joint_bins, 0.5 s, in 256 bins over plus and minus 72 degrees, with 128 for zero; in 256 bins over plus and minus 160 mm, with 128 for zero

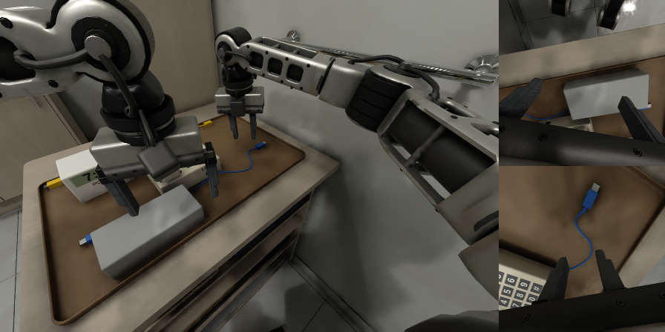R joints 91 20 -81 63 -97 102 -113, 561 -148 102, 1 -9 -100, -43 -90 8, 39. L joints 103 22 -84 111 -74 96 -89, 340 28 150, 0 0 -100, 0 100 0, 110. Torso joints 284. Base. Camera 120 -25 385, 72 -22 -66, -30 -95 0

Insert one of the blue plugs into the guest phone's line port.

123 126 130 97 127 118 158 90 128 128 128 128 128 128 128 255 128 128 128 128
